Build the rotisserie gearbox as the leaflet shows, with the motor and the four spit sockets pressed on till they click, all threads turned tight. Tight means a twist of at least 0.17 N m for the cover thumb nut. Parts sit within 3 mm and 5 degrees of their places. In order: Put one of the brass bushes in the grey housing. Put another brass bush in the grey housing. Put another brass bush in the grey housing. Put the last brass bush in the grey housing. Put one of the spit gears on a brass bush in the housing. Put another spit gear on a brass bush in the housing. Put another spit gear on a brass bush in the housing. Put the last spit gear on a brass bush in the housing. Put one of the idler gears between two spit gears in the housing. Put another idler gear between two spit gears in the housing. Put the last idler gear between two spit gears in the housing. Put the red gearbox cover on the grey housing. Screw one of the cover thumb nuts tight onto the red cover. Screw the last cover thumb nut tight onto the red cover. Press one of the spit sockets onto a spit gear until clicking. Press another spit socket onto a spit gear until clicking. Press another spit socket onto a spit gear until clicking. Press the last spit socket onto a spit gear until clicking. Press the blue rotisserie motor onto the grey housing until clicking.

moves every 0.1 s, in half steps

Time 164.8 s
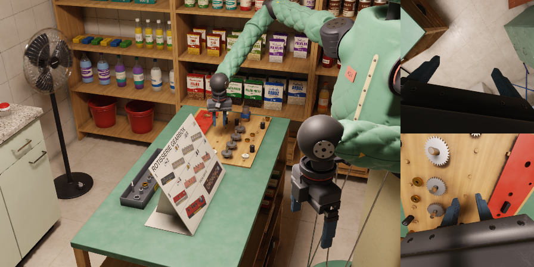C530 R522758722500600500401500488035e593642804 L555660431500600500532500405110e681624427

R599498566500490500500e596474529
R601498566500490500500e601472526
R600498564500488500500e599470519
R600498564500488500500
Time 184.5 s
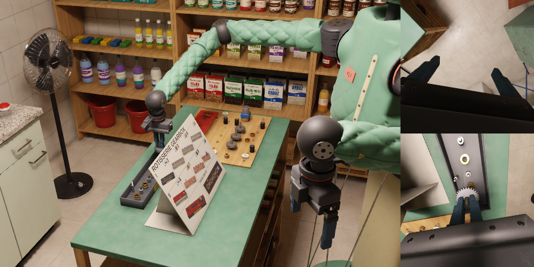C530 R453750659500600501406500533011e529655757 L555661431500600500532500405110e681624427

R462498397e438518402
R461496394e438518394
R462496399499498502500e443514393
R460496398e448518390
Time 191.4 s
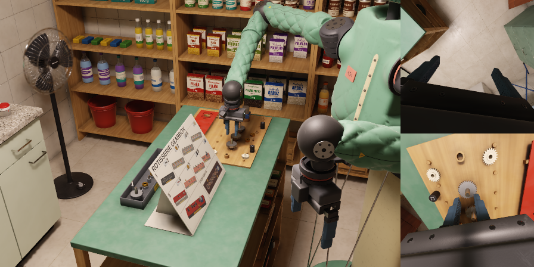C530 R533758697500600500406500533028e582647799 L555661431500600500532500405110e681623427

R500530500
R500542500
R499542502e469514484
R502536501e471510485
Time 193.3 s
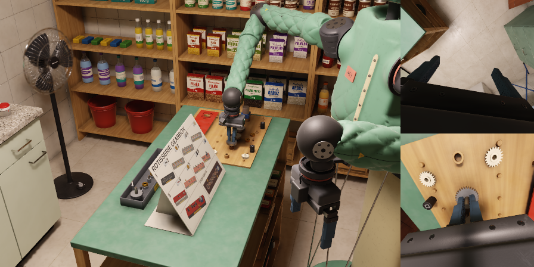C530 R533766697500600500406500534011e578648798 L555661431500600500532500405110e681624427

R450420506
R421434505
R400458507
R385478507
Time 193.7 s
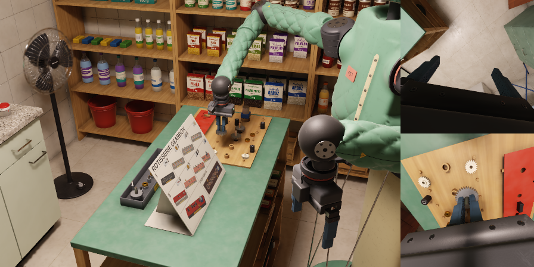C530 R521752697500600500406500534011e577647798 L556660431500600500532500405110e681623427

R383488508
R385494507e436508464
R388494506
R388494497499498502500
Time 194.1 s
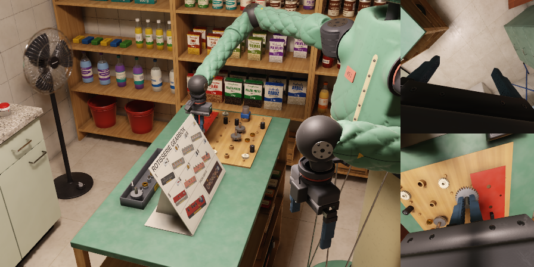C530 R496751699501600500406501534011e566648791 L555661431501600500532500405110e681624427

R390496490
R392498476
R395496462e414516432
R400496445e409516422
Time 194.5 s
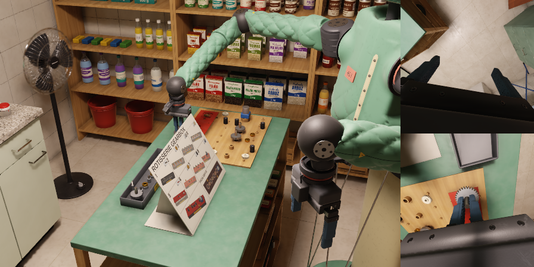C530 R471751694501600500406501533011e552651781 L555660431500600500532500405110e681624427

R412496432e412512419
R425498417
R437494406
R450494397
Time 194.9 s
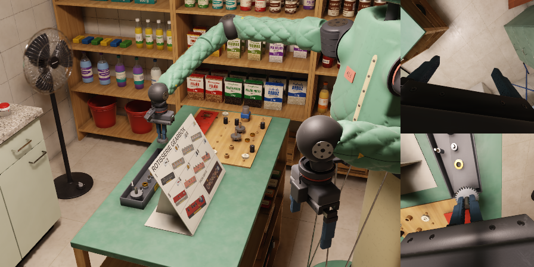C530 R454750678501600500406501533011e536654766 L555661431500600500532500405110e681624427

R463496395
R470496391
R471496387
R473498388e439514398
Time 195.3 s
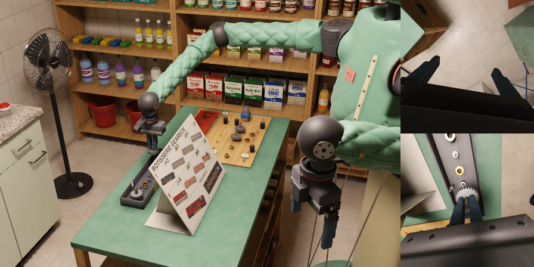C530 R447750658500600500406500533011e524657749 L555661431500600500532500405110e682624427

R476502392499498502500e442514395
R475506394e448518395
R477512403e453524394
R485518433500500500500
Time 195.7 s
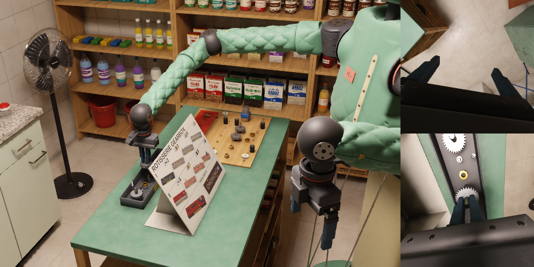C530 R441752633500600500405500532011e514659731 L555661431500600500532500405110e682624427

R492522458
R498514485
R501504498
hold
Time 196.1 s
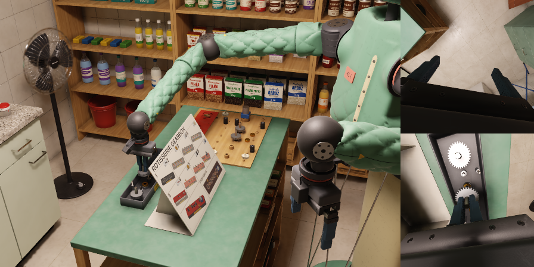C530 R439756627500600500405500532011e512661725 L555661431500600500532500405110e682624427

hold
R499514502
R500534500
R502540501
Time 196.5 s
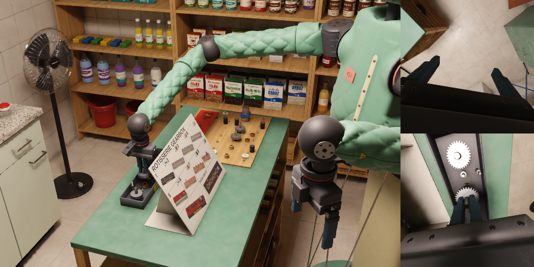C530 R439758627500600500405500532011e512663723 L556661431500600500532500405110e682624427

R501532502
R501524504
R503516505
R503506505
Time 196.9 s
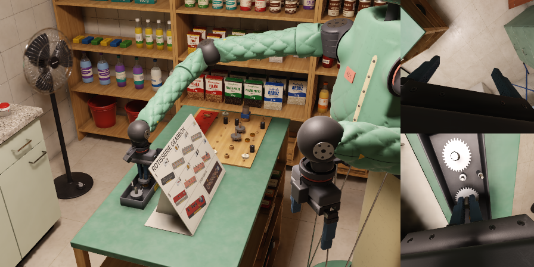C530 R439766627500600500405500532011e512666722 L555661431500600500532500405110e682624427

hold
hold
hold
hold
R501504502
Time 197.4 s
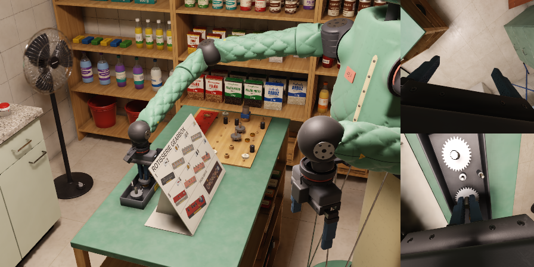C530 R439766627500600500405500532011e512666722 L555661431500600500532500405110e682624427

R501508502
R501512502
R501510502500500500513
hold
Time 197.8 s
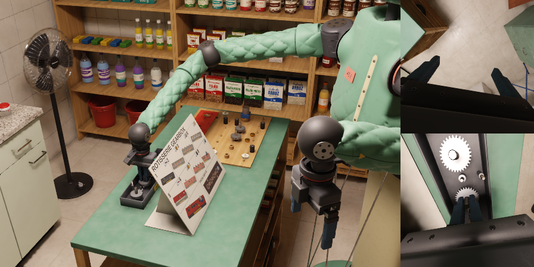C530 R439769627500600500405500532011e512668721 L555661431500600500532500405110e682624427

hold
hold
R501494502
R501474502
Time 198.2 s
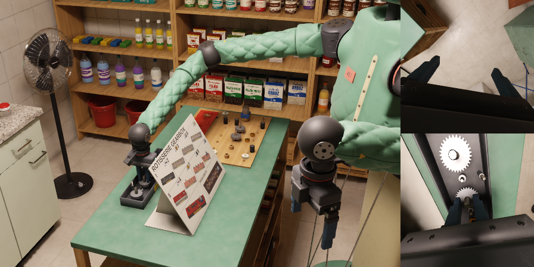C530 R439769627500600500405500532024e512668721 L555661431500600500532500405110e682624427

R502448507499500502504
R510430528
R522426557
R532442587
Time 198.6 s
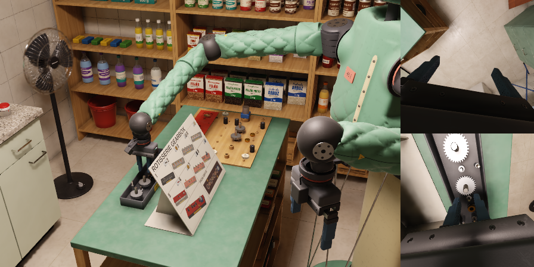C530 R440759630499600500405499532028e515662730 L555661431500600500532500405110e682624427

R538464608e533476577
R541486615
R539492612
R544500609
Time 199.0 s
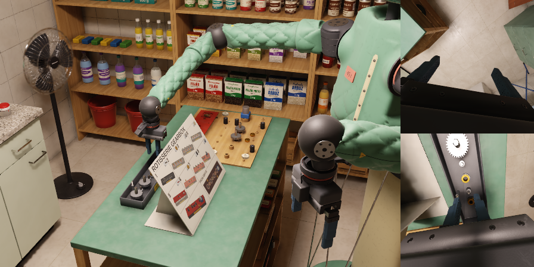C530 R448752651499600500405499532028e524657749 L556660431500600500532500405110e682624427

R549498609
R559498608
R567498604
R572498593
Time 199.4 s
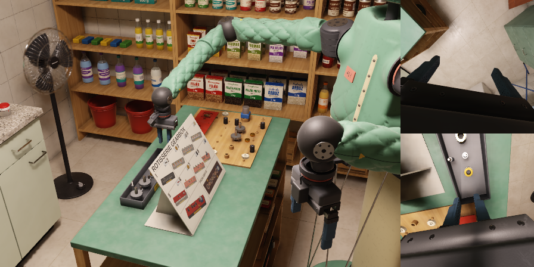C530 R460752675499600500405499532028e538655768 L555661431500600500532500405110e682624427

R579498591501502498500e564486565
R588498583e565484561
R591498571e566484558
R598500563e569488554
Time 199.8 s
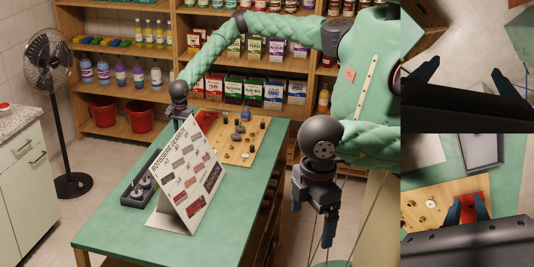C530 R478752693499600500406499533028e555651783 L555661431500600500532500405110e681624427

R604498557e570486551
R608500549
R612498544
R612498538
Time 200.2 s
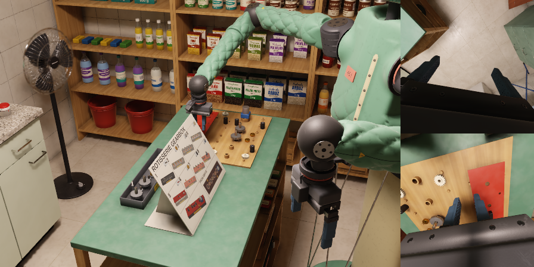C530 R499752703499600500406499533028e572647795 L555661431500600500532500405110e681624427

R615498535
R614500532
R615502535
R609508535
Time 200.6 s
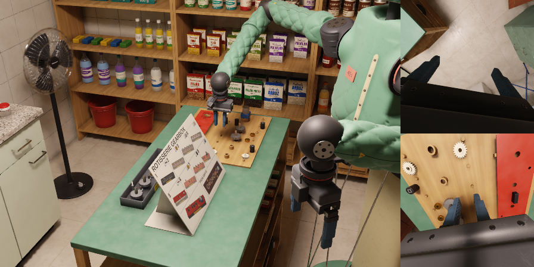C530 R523753710500600500406499533028e590643803 L555661431500600500532500405110e681623427

R598514529e563484519
R577522523e543492511
R546524514
R521516506
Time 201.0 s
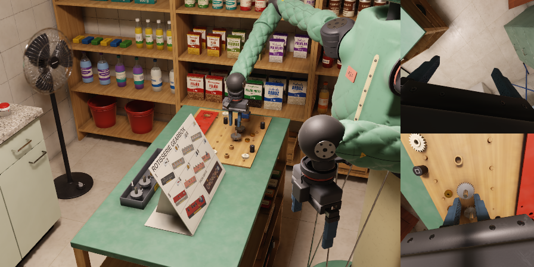C530 R539757715499600500405499533028e600640806 L556660431500600500532500405110e681624427

hold
hold
hold
R503512503500502500500
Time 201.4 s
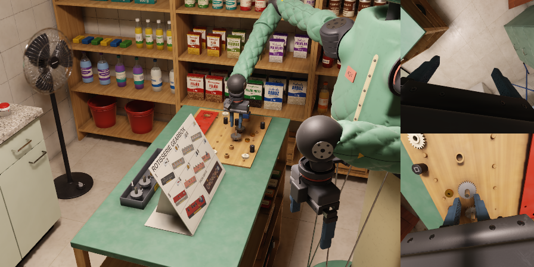C530 R539758715500600500406500533028e600640806 L555661431500600500532500405110e681624427

R503530503
R501542502
R500542500
R500536500
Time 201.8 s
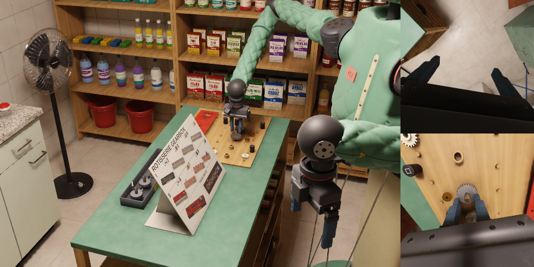C530 R539764715500600501406500534028e596642805 L555660431500600500532500405110e681624427

R502524501
R504510501
hold
hold
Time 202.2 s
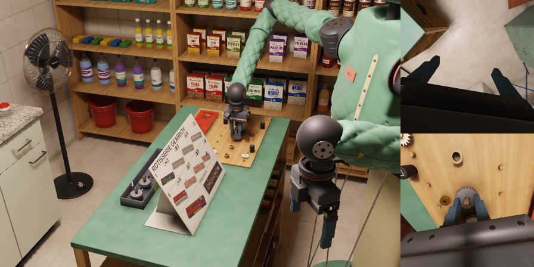C530 R539769715500600501406500534028e594643804 L555661431500600500532500405110e681624427

R502498501499500502472
hold
hold
hold
